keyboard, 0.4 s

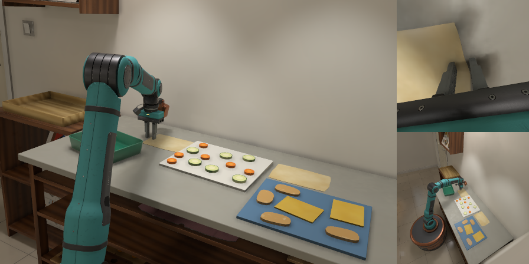R -178 585 1562, 2 100 -1, -90 2 43, 24. Camera 600, 2 33 94, 100 -7 0

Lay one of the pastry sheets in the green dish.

> d1 f2 s1 x8
